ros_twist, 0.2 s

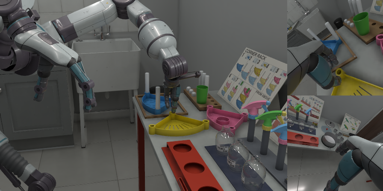R 614 -322 358, 0 0 -100, 100 0 0, 119, tips 21 -14 152, 30 130 154, 6 130 155. L 701 387 66, 0 0 -100, 48 -88 0, 40, tips 21 -28 153, 33 -88 154, 9 -88 154. Base. Camera 1031 -911 624, -32 88 -35, 94 34 -1

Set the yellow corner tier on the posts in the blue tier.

right_twist: {linear: {x: 0.000, y: 0.000, z: 0.000}, angular: {x: 0.00, y: 0.00, z: 0.00}}
right_gripper: {position: 0.119}
right_thumb: {thumb_x: 0.000, thumb_y: 0.000, thumb_z: 0.000}
right_index: {index_x: 0.000, index_y: 0.000, index_z: 0.000}
right_middle: {middle_x: 0.000, middle_y: 0.000, middle_z: 0.000}
left_twist: {linear: {x: 0.000, y: 0.002, z: -0.005}, angular: {x: 0.00, y: 0.00, z: 0.00}}
left_gripper: {position: 0.040}
left_thumb: {thumb_x: 0.000, thumb_y: 0.000, thumb_z: 0.000}
left_index: {index_x: 0.000, index_y: 0.000, index_z: 0.000}
left_middle: {middle_x: 0.000, middle_y: 0.000, middle_z: 0.000}
cmd_vel: {linear: {x: 0.000, y: 0.000}, angular: {z: 0.00}}
